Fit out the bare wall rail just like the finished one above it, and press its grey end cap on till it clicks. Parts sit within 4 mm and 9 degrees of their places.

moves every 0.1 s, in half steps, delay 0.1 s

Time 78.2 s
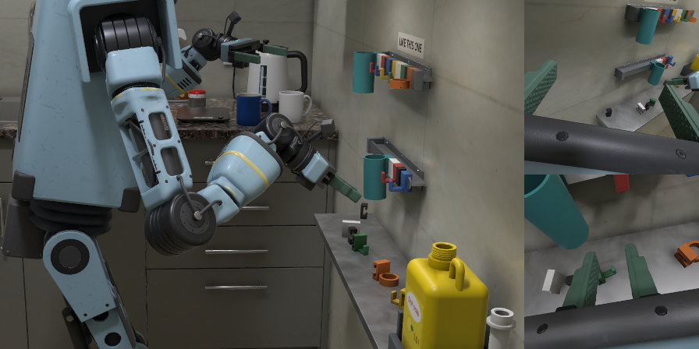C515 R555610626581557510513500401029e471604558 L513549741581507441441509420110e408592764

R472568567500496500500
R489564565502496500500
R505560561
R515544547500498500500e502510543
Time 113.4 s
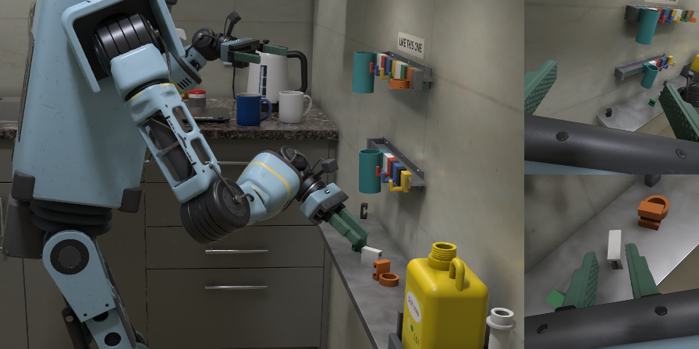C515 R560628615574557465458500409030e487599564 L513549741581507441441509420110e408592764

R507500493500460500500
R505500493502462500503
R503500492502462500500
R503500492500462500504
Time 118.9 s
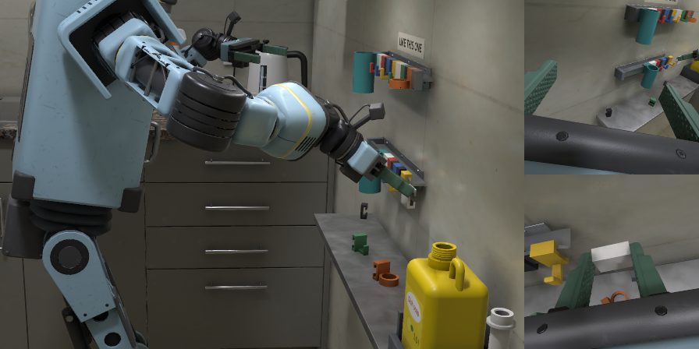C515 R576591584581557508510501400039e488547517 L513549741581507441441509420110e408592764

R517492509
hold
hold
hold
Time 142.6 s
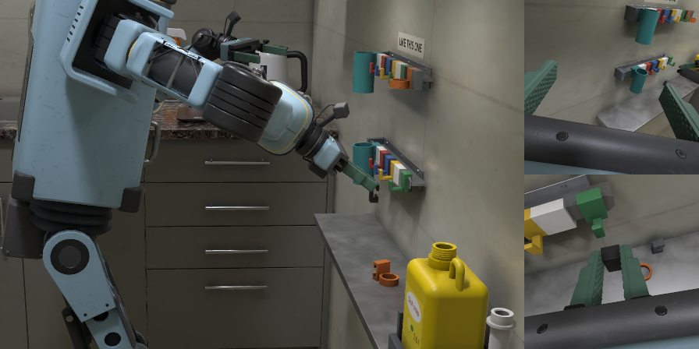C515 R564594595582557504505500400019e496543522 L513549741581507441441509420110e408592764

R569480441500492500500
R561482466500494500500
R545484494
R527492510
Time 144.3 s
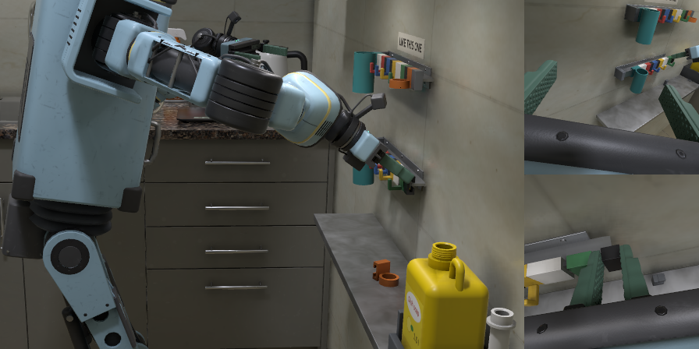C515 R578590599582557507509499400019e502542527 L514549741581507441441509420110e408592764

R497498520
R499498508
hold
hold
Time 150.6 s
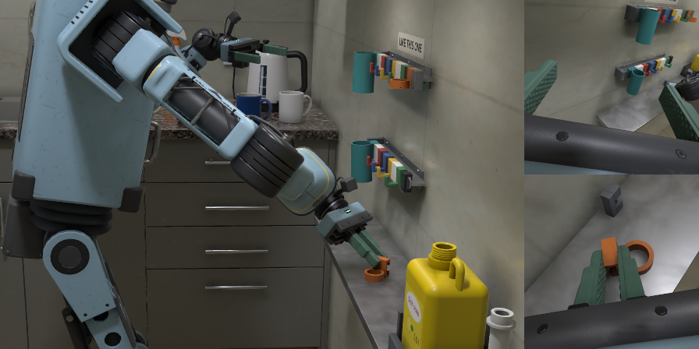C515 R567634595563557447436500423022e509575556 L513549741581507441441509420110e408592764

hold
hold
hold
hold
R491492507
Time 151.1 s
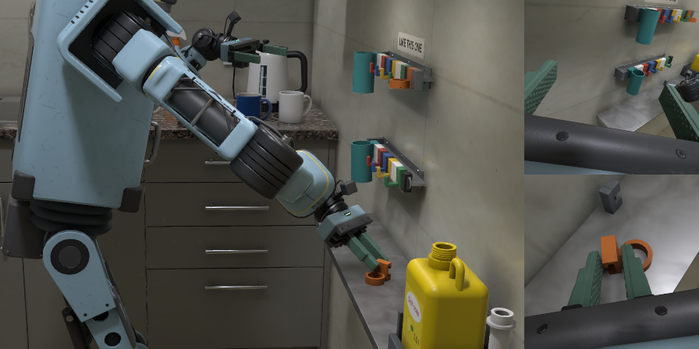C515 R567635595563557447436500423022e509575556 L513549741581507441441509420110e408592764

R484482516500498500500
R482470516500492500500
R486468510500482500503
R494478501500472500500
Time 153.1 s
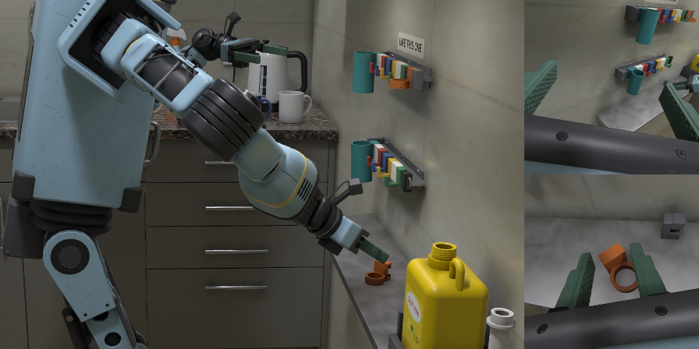C515 R565628593573557538546500411039e492549520 L513549741581507441441509420110e408592764

R499498494502462500500
R497500493502464500500
R497498495500466500500
R497502495500474502500
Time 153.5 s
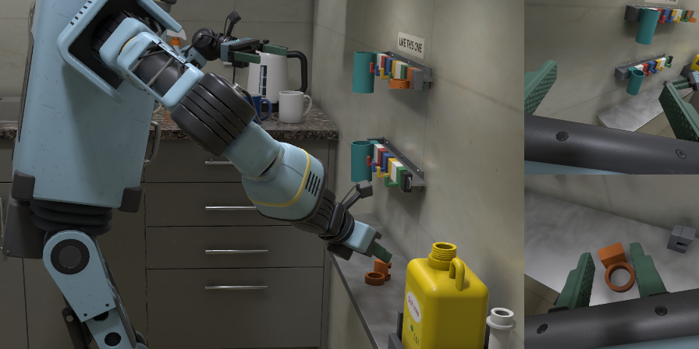C515 R565628592560557556568500427039e489548518 L513549741581507441441509420110e408592764

R499500496500484500500
R498500498500492500500
hold
hold
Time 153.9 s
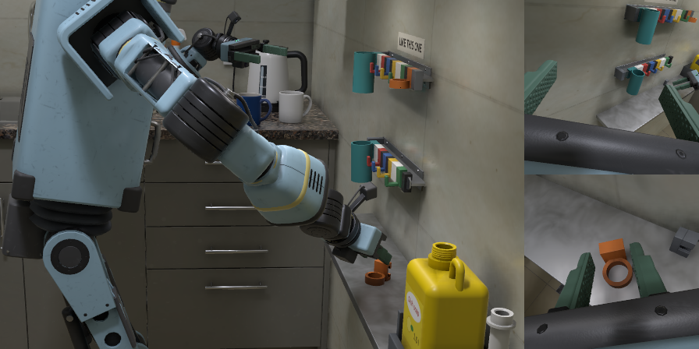C515 R564627591555557560574500433039e487550517 L513549741581507441441509420110e408592764

hold
R505514507
R510524514
R514526518
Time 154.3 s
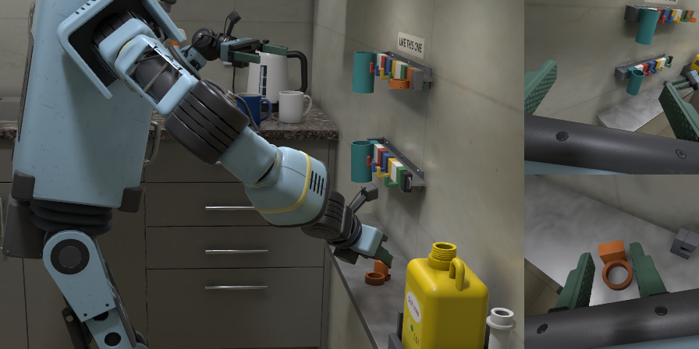C515 R565630592555557560574500432039e488553519 L513549741581507441441509420110e408592764

R514518516
R509512509
hold
hold
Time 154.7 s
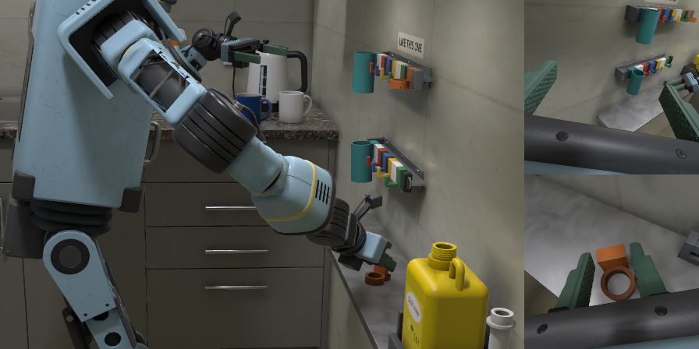C515 R568633595556557560574500432039e490555521 L513549741581507441441509420110e408592764

R498500502500500500461
hold
R500500500
hold
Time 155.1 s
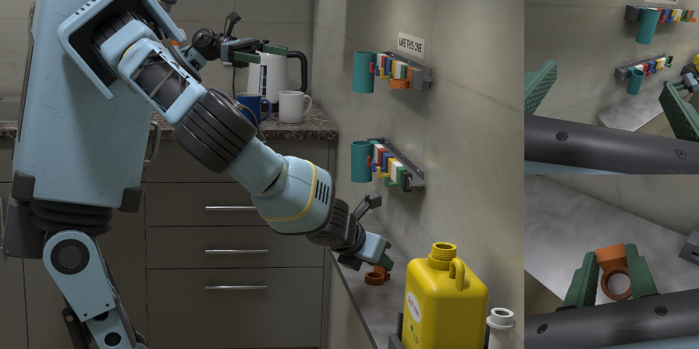C515 R567633595556557560574500432029e490555521 L513549741581507441441509420110e408592764

hold
hold
R500486500
R500472500500502500500
R505462497500508500500
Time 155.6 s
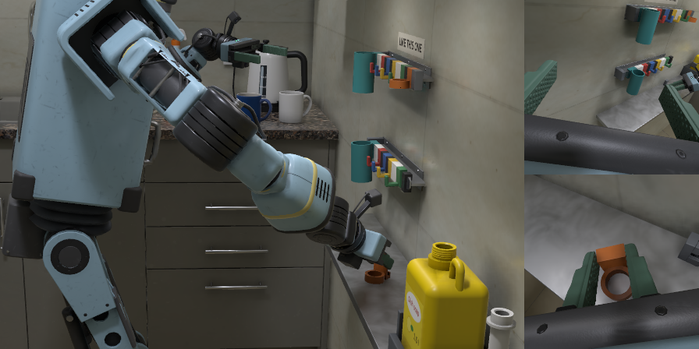C515 R567630595556557560573500432029e491552520 L513549741581507441441509420110e408592764

R507462493500516500500
R508462489500520500500
R508456487500524500500e499464492
R510446485500530500500
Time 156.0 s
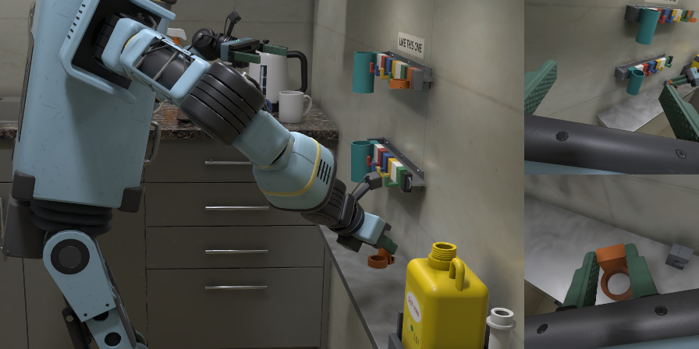C515 R569621593564557552563500422029e492543519 L514550741581507441441509420110e408592764

R511442483500534500500
R511440483500534500500
R509442481500534502500
R509440481500536500500
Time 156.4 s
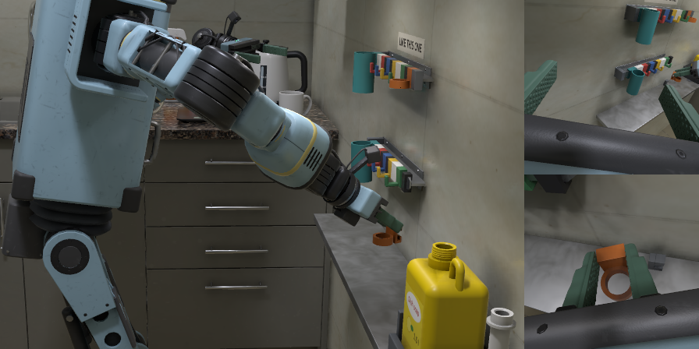C515 R571608589574557534541500409029e490537517 L513549741581507441441509420110e408592764

R509440483500536500500
R511440483500534500500
R516442488500532500500
R523446495500528500500
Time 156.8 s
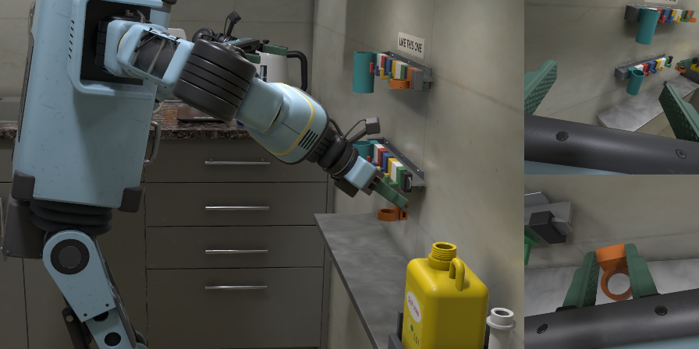C515 R573595585581557514517500401029e490535517 L513549741581507441441509420110e408592764

R527460506500518500500
R529478512
R519492509
hold
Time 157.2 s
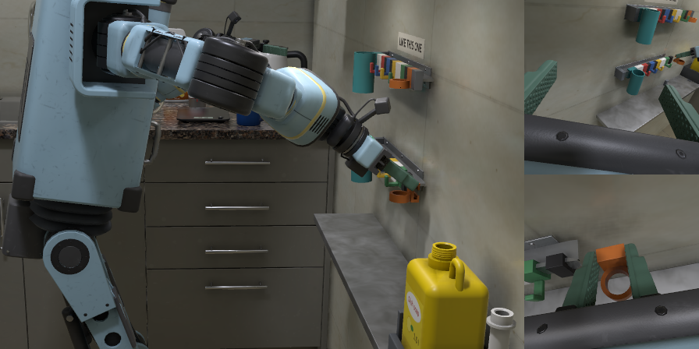C515 R579590587581558508509500400029e495534520 L514550742581507441441509420110e408592764

hold
hold
hold
R500500514
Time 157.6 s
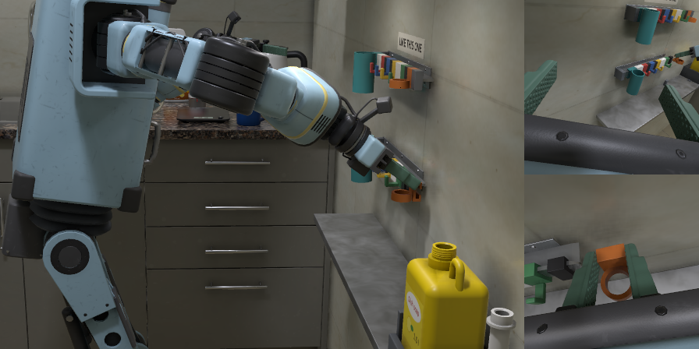C515 R578590587581557508509500400029e495534520 L513549741581507441441509420110e408592764

R498500526498500502500
R497500532497502504500
R497500532
R499500534
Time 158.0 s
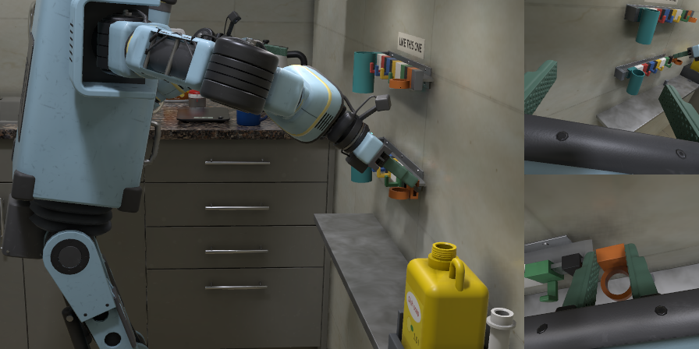C515 R578590593581559506508499400029e500535524 L513549741581507441441509420110e408592764

R497500534e525496522
R497500534
R498500530
R497500518
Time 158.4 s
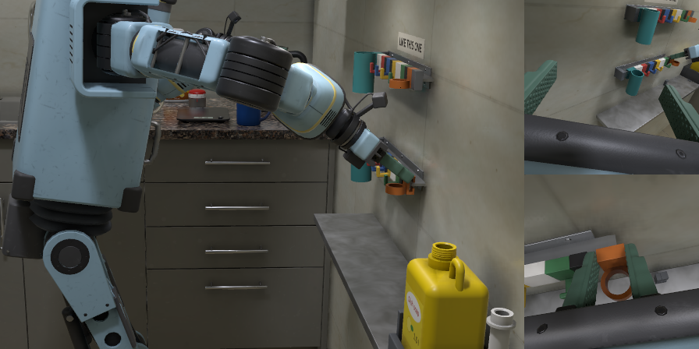C515 R578590600581559506508499400029e505534528 L514549741581507441441509420110e408592764

R499498508
hold
hold
R500500500502500500510
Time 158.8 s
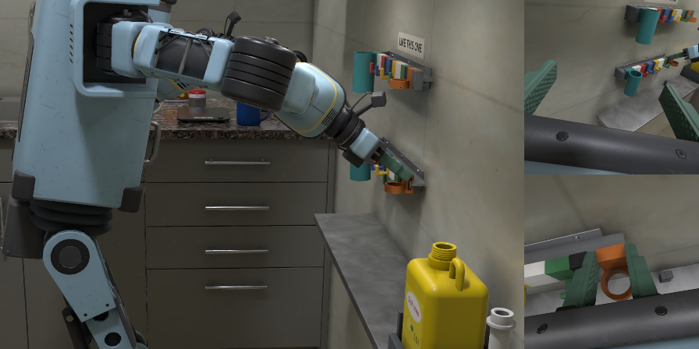C515 R577590601581559506508499400029e505534529 L514549741581507441441509420110e408592764

R500500500502500500507
hold
hold
R498498500
R488490498
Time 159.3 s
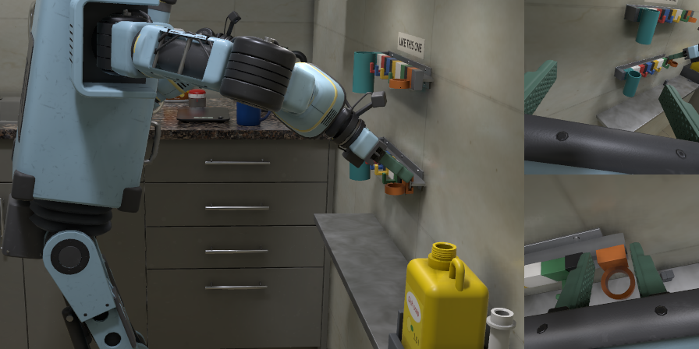C515 R577590601580559507508500400039e505534529 L513549741581507441441509420110e408592764

R472482496500498500495
R444494484
R425518473
R437550461500500498500
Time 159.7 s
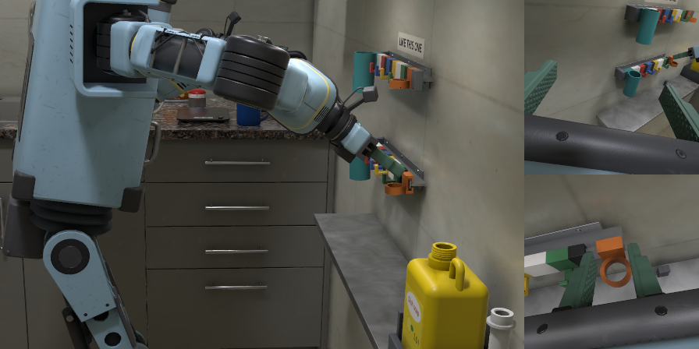C515 R569588599580559508509500400034e499535523 L514549742581507441441509420110e408592764

R464574454
R487590450
R503594450
R517594452498500498500
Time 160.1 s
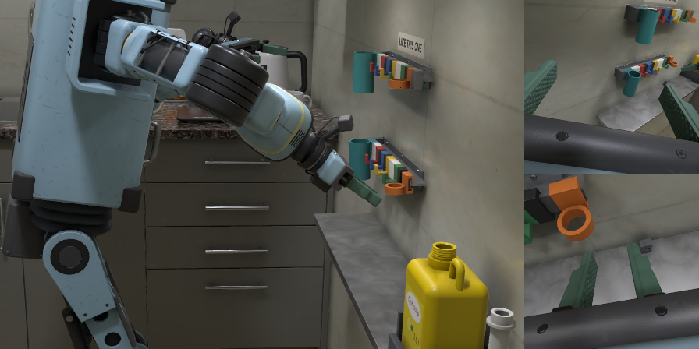C515 R562605588581558508509500400034e493539519 L513549741581507441441509420110e408592764

R528590458498498498500e513516510
R547580466
R566562477
R559544486
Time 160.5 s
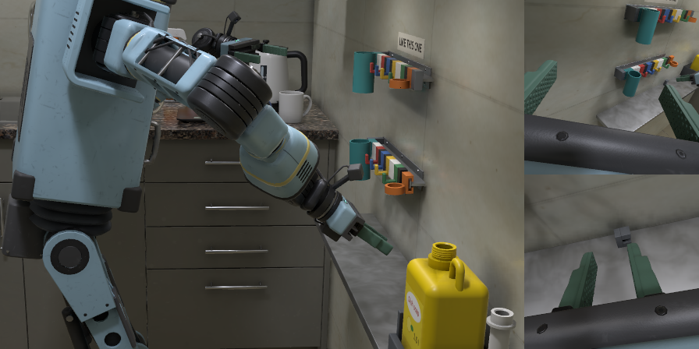C515 R571623580582557508510500400034e498544524 L513549741581507441441509420110e408592764

R542526492
R519512497
hold
hold
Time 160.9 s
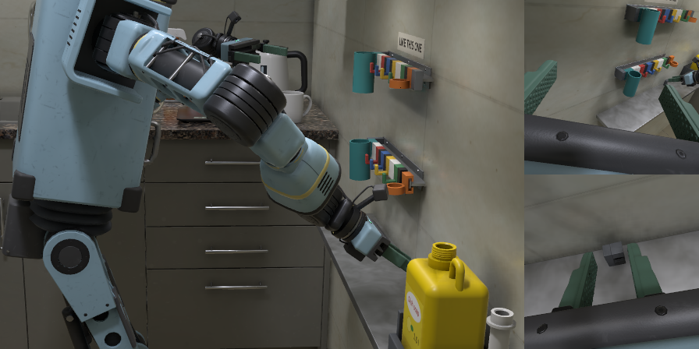C515 R578628579581558508510500400034e501546526 L513549741581507441441509420110e408592764

hold
R506508501
R512518502500498500500
R518524503
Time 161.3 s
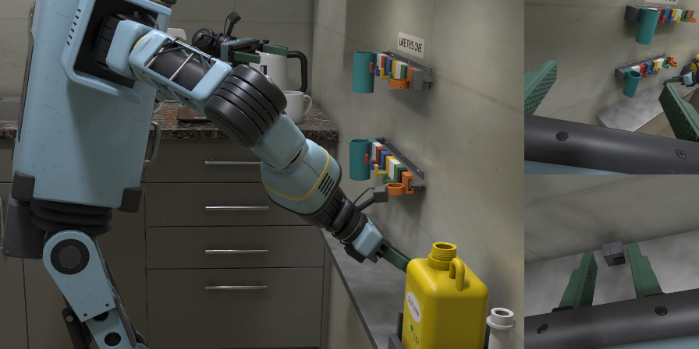C515 R579630579581558508510500401034e501547527 L513549741581507441441509420110e408592764

R520524501500498498500
R518520503
R514512502
R510504501
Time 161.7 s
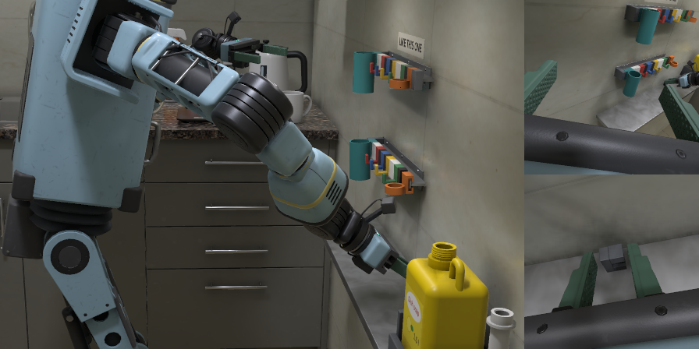C515 R583634579582557509511500401034e504550530 L513549741581507441441509420110e408592764

hold
hold
R498500500500500502466
hold
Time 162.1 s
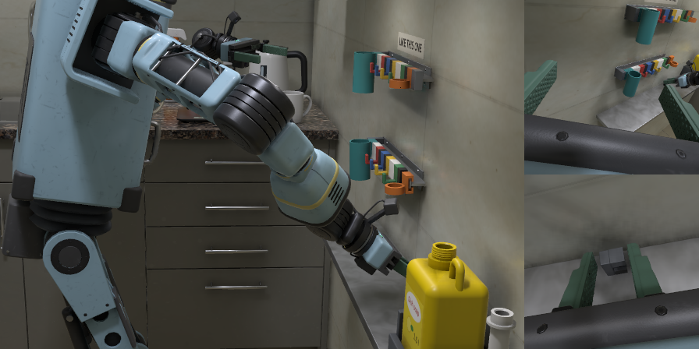C515 R583634580581557509511500401028e504550531 L513549741581507441441509420110e408592764

hold
hold
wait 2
R500486500
R496474499500496500500
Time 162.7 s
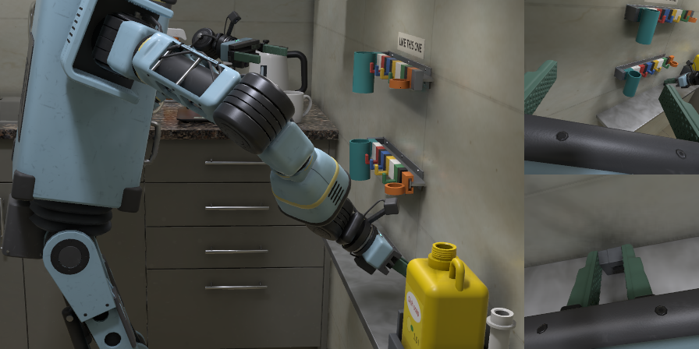C515 R583634580581558509511500401023e504549530 L513549741581507441441509420110e408592764

R484478500500484498500
R468492499502472500500
R460498500502466500500
R456498500500464500500
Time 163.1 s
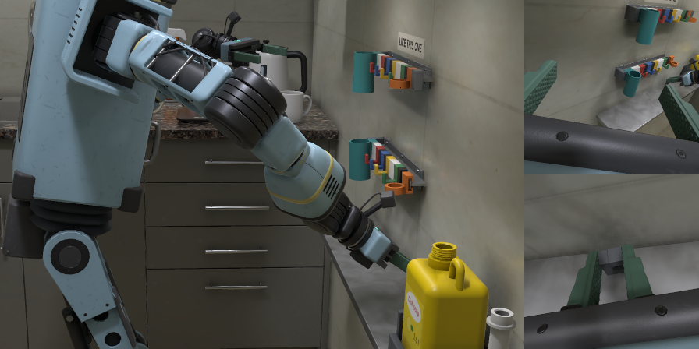C515 R579630579579557521525500403023e498546524 L513549741581507441441509420110e408592764

R456500500500464500500
R455500502502464500500
R458500500502466500500
R460500500500468500500
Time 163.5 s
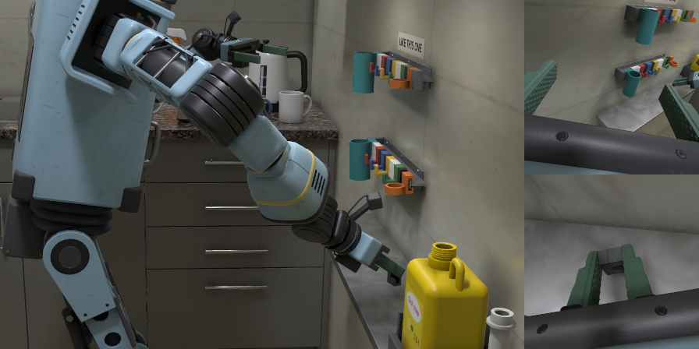C515 R569630579571557541550500413023e490544518 L513549741581507441441509420110e408592764

R468498499500474500500
R476498501500480500500
R480500499500484500500
R482500499500486500500
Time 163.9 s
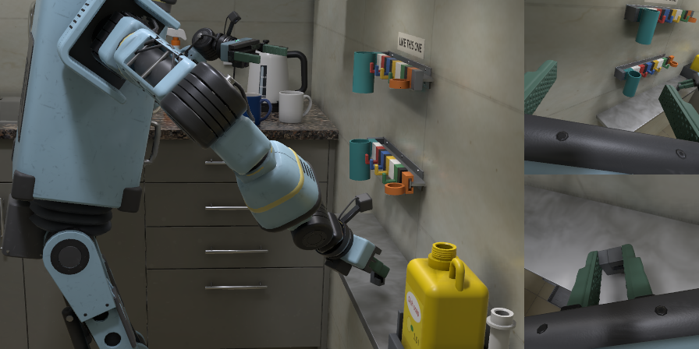C515 R563630579563557553564500423023e485544515 L513549741581507441441509420110e408592764

R482500501500486500500
R480502501500482500500
R476510501502480500500
R476516499502482500500
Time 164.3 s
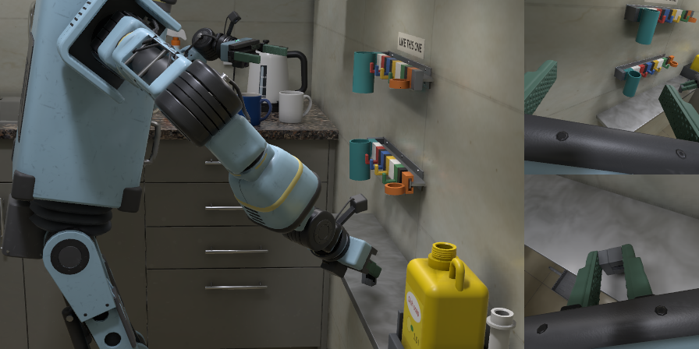C515 R559631579557557559572500431023e485543515 L513549741581507441441509420110e408592764

R484520500500490500500
R494518501500496500510
R500510502500500500508
hold
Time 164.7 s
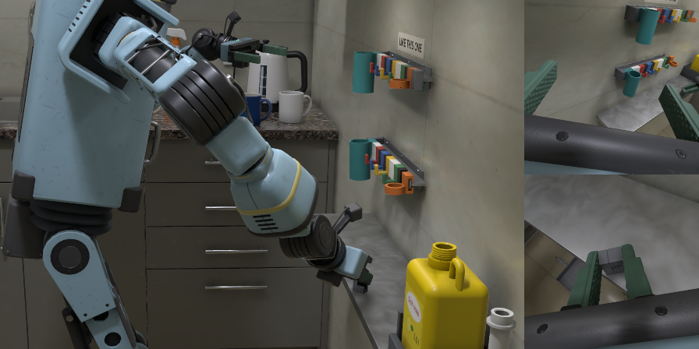C515 R556634578553557563577500436033e486544515 L513549741581507441441509420110e408592764

hold
hold
hold
R491490491
R484480484
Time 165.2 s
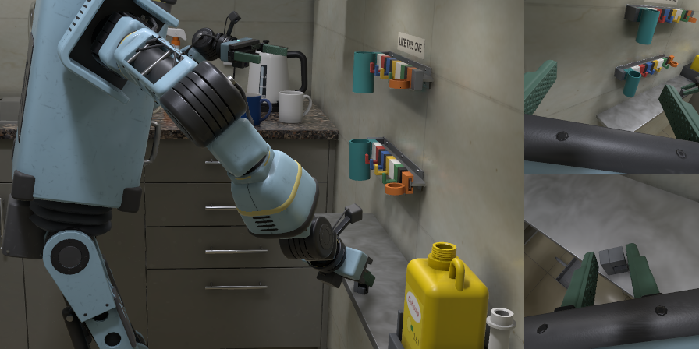C515 R556634578553557563577500436031e485543515 L513549741581507441441509420110e408592764

R488476484500506500500
R493478491500514500500
R495480495500518500500
R498488498500516500500
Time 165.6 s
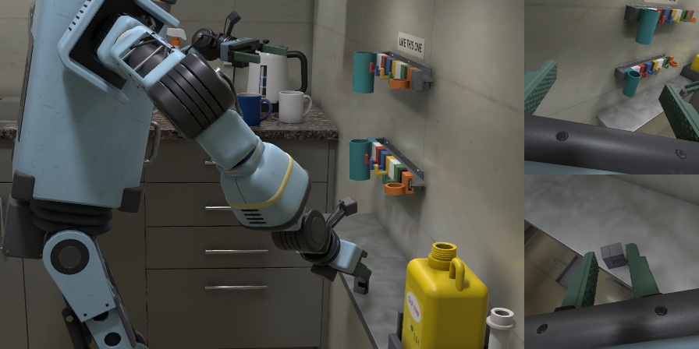C515 R553629575557557559572500431031e480540512 L513549741581507441441509420110e408592764

R500494500500516500500
R502500502500514500500
R502500502500514500500
R501500504500516500497
